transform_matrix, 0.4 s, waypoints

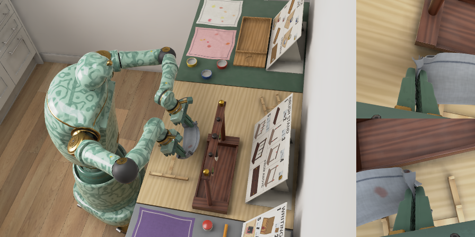R 516 -175 106, 50 -7 -86, -17 -99 -1, 3. L 547 -11 106, 49 -8 -87, -17 -99 -1, 4. Base. Camera 724 -1119 1627, -13 60 -79, 99 6 -12
right matrix: 0.851 -0.171 0.497 0.516 -0.155 -0.985 -0.074 -0.175 0.503 -0.014 -0.864 0.106; gripper: 0.003
left matrix: 0.853 -0.166 0.495 0.547 -0.146 -0.986 -0.078 -0.011 0.501 -0.006 -0.866 0.106; gripper: 0.004
base: 0.000 0.000 0.000

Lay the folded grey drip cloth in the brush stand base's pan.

right matrix: 0.847 -0.175 0.502 0.540 -0.155 -0.985 -0.080 -0.268 0.509 -0.010 -0.861 0.106; gripper: 0.002
left matrix: 0.849 -0.169 0.501 0.570 -0.145 -0.986 -0.085 -0.103 0.508 0.000 -0.862 0.106
